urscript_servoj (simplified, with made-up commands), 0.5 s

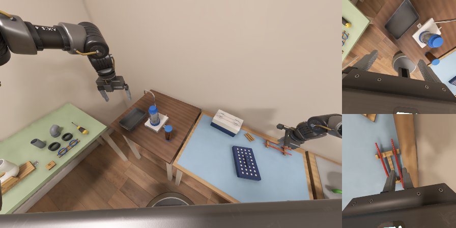R joints 79 71 -120 66 -40 5 34, 442 -710 47, 18 -12 -98, 82 -53 22, 19. L joints 118 23 -128 83 -66 28 148, 601 261 310, 0 0 -100, 0 -100 0, 110. Torso joints 784. Base. Camera 128 -3 714, 66 -2 -75, -4 -100 0
right: servoj([1.3742, 1.2470, -2.0919, 1.1601, -0.7021, 0.0818, 0.5978])
right: rq_move(211)
left: servoj([2.0527, 0.3968, -2.2412, 1.4566, -1.1518, 0.4921, 2.5848])
left: rq_move(0)
set_torso([0.784])
set_base([0.000, 0.000, 0.0000])

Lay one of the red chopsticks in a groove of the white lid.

right: servoj([1.3496, 1.2235, -2.0900, 1.1201, -0.6848, 0.1018, 0.5984])
set_base([0.000, 0.000, 0.0003])
